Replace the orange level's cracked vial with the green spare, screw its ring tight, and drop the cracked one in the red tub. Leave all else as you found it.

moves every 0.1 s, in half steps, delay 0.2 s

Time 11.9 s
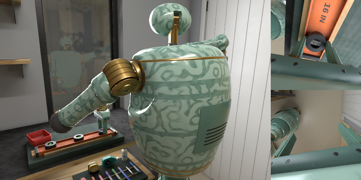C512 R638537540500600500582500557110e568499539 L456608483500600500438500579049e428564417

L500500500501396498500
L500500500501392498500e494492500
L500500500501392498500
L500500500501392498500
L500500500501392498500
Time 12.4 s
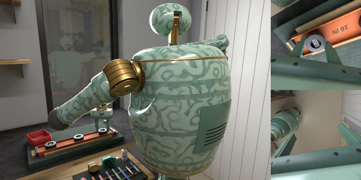C512 R638537540500600500582500557110e568499539 L456608483500600500400500498049e426562418

L500500500501392498500e496492499
L498498499501390498500
L498498499502392499500
L498500499502390499500
L499498498502390499500e495494496
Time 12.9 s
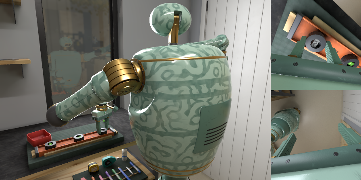C512 R638537540500600500582500557110e568499539 L456608484499600499450499413049e425558419

L499498498502390499500
L498500499502390499500
L498500499500390500500
L499500498500392500500
L499500498500392500500e494494498
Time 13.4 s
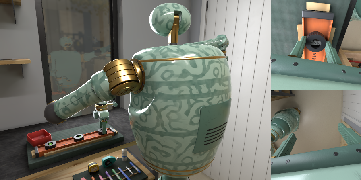C512 R638537540500600500582500557110e568499539 L456608484500600500550500413049e423555419

L499500498500392500500
L499500496500392500500
L499500496500390500500
L501500496500392500500
L501500496500392500500e498494501
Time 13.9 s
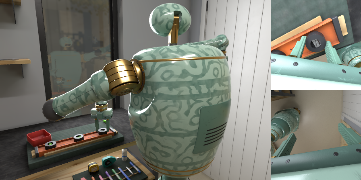C512 R638537540500600500582500557110e568499539 L456608484500600500600500498049e421553419

L501500496500392500500
L501500496501392498500
L503500497501392498500
L503500497501400498500
L503500497501414498500
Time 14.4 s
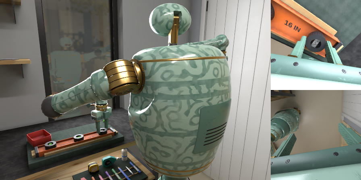C512 R638537540500600500582500557110e568499539 L455608484499600500562500579049e420550420

L503500497501440498500e501502496
L504500499501468498514
L504500499501486498500
hold
hold
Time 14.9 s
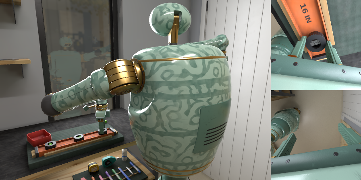C512 R638537540500600500582500557110e568499539 L456608483500600499498501600061e420548421

hold
hold
L501498498502540501500
L501498498502582501500
L500500500499602502500
L500500500499606502500
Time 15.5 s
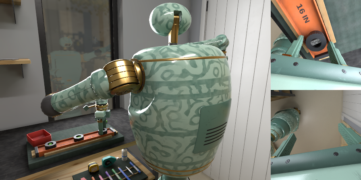C512 R638537540500600500582500557110e568499539 L456608483500600500518500598063e420548420

L500498500499608502500
L498498499499608502500e505514497
L501500498500610500500
L501500498500608500500
L500500500499608502500
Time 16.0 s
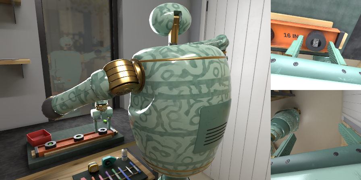C512 R638537540500600500582500557110e568499539 L456608484500600500589500546063e421551420

L500500500499610502500
L500500500499610502500e507514498
L501500498499610502500
L501500498499608502500
L500498500500608500500
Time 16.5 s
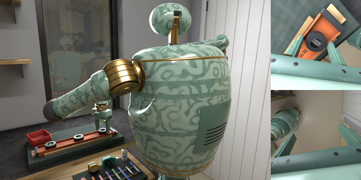C512 R638537540500600500582500557110e568499539 L456608483500600500579500439063e422554419

L500498500500608500500e507514498
L501500498499608502500
L501500498499608502500
L500500500499610502500
L500500500500608500500e507514496
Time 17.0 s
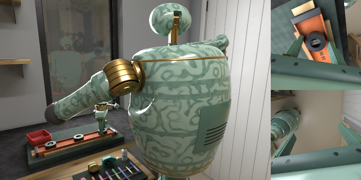C512 R638537540500600500582500557110e568499539 L456608483500600500498500400063e424557418

L500498500500606500500
L501500498500606500500
L501500498499608502500
L500500500501608502500e509516497
L500498500500610500500
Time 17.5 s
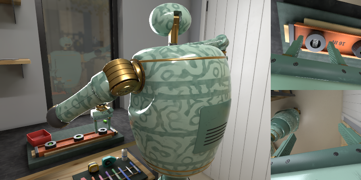C512 R638537540500600500582500557110e568499539 L456608483500600499409500459063e425559418

L501500498500608500500
L498500499500606500500e509514497
L501500498499602502500
L500498500499592502500
L500498500500558500500
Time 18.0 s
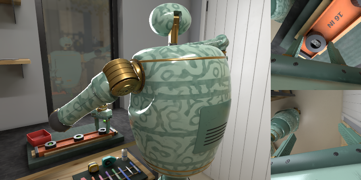C512 R638537540500600500582500557110e568499539 L456608483500600500418500557063e427563417

hold
L501500498
L501500498500500500474
hold
hold
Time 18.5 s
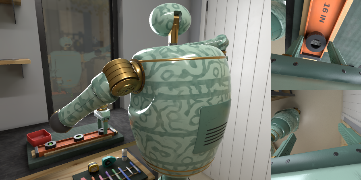C512 R638537540500600500582500557110e568499539 L456608483500600500443500582063e428564417

hold
L502500501500492500500
L502500501500464500500
L502500501502430501500e498498499
L500498500502406501500
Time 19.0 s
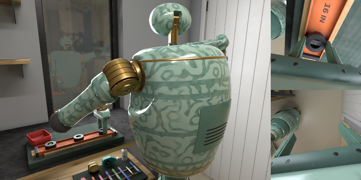C512 R638537540500600500582500557110e568499539 L456608483500600500438500579049e428564417

L500498500500396500500
L500498500502394501500
L501498498502392499500e494492498
L500498500501390498500
L500498500500390500500
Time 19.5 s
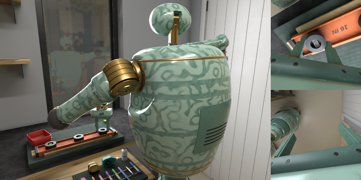C512 R638537540500600500582500557110e568499539 L456608483500600500400500499049e426561418

L501498498501392498500
L501498498501392498500e494492500
L498498499501392498500
L498498499501392498500
L498498499502392499500
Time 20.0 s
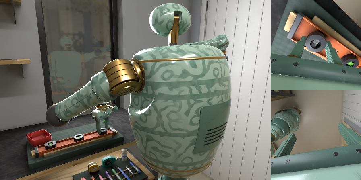C512 R638537540500600500582500557110e568499539 L456608484500600499450499413049e424558418

L499498498502390501500e497492497
L499500498502390501500
L497500497502390499500
L497500497501390498500
L497500497500392500500
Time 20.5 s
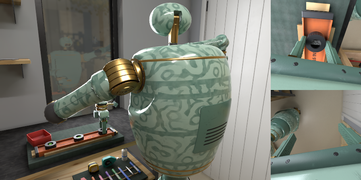C512 R638537540500600500582500557110e568499539 L456608484500600500549500413049e423555419

L499500498500392500500
L499500496500392500500e497494503
L499500496498392499500
L499500496498392499500
L501500496500392500500
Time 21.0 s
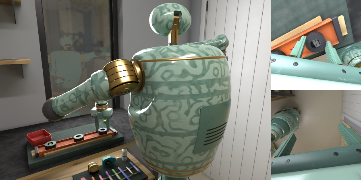C512 R638537540500600500582500557110e568499539 L456607484500600501599500487049e421552419

L501500496501392498500
L501500496501392498500e498494499
L503500497501394498500
L503500497501400498500
L503500497501414498500
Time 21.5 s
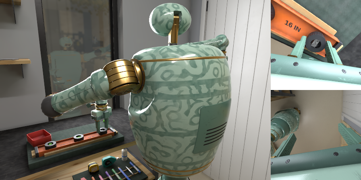C512 R638537540500600500582500557110e568499539 L455607484499600500553500585049e420549420

L505500497501440498500
L504500499501468498514
L504500499501486498500
L502498499502496499500
hold
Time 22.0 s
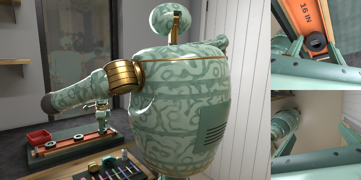C512 R638537540500600500582500557110e568499539 L456608483499600499498501600063e420547421

hold
hold
L500500500500540500500
L500500500500582500500e505514497
L500500500499600502500
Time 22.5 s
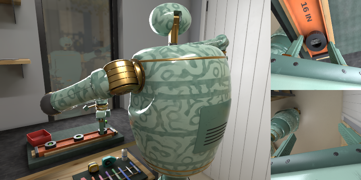C512 R638537540500600500582500557110e568499539 L456607483500600500501500600063e419547421

L501500498499606502500
L501498498499608502500
L500498500500608500500
L500500500500608500500e505514497
L498500499499608502500
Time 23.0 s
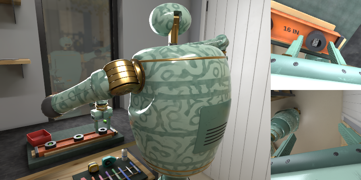C512 R638537540500600500582500557110e568499539 L456607483500600500584500555063e420550420

L500500500499610502500
L501500498499608502500
L501500498499608502500e507514496
L501498498500610500500
L500498500500610500500
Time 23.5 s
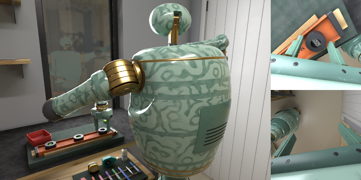C512 R638537540500600500582500557110e568499539 L456608483500600500590500457063e421552419

L500500500499608502500
L500500500499610502500e507514498
L500500500500608500500
L501500498500606500500
L501500498501608502500
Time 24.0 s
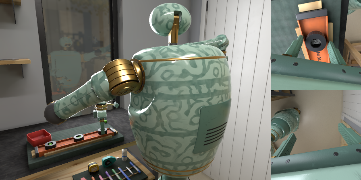C512 R638537540500600500582500557110e568499539 L456607484500600500518500402063e423556419

L500500500501610502500e507514496
L500498500499610502500
L501498498500608500500
L501500498500608500500e507516496
L500500500499608502500
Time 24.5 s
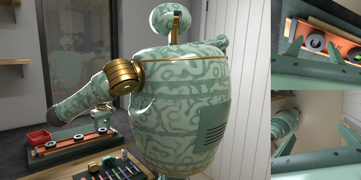C512 R638537540500600500582500557110e568499539 L456607483500600500418500442063e425559418

L500500500499608502500
L500500500500610500500
L500498500500606500500e511516497
L501498498499602502500
L501500498499592502500
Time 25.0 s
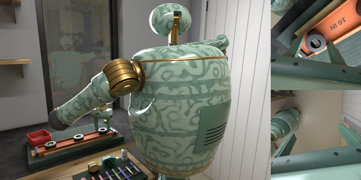C512 R638537540500600500582500557110e568499539 L456607484500600500409500540063e427562418

L500500500500556500500
L500500500500520500500
hold
L501500498500498500474
hold
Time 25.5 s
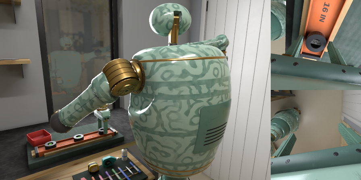C512 R638537540500600500582500557110e568499539 L456608483500600500443500582063e428564417

hold
L501498498
L501498498500494500500
L501498498502464501500
L501498498502432501500
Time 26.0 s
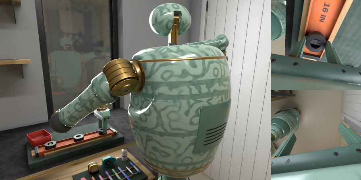C512 R638537540500600500582500557110e568499539 L456608484500600500442500582049e428564417

L500498500501410498500e496494501
L500498500501396498500
L500498500500392500500
L501498498500392500500
L501498498502392501500e494490500
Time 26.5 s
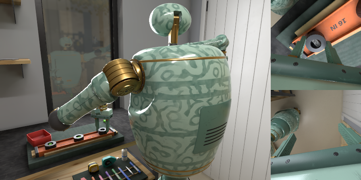C512 R638537540500600500582500557110e568499539 L456607483500600500402500519049e427562418

L500498500501392498500
L500498500501392498500
L500498500502390499500
L501498498502390499500e494492498
L501498498502392499500
